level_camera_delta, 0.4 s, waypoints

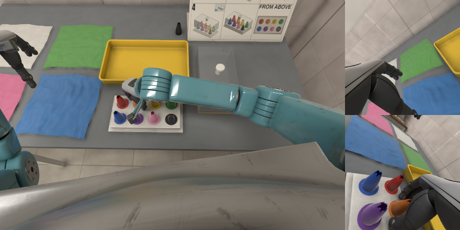R -122 509 278, -1 100 0, -69 -1 72, 45, tips 15 16 124, 21 76 125, 4 76 125. L -389 364 309, 0 100 0, 33 0 -94, 96, tips 15 12 123, 21 -106 124, 4 -106 125. Base. Head -9 66. Camera 546, 0 91 41, 100 0 0

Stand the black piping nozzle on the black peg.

R500484500500500500505t500499500i500503500m501504500 L500500500 E500500
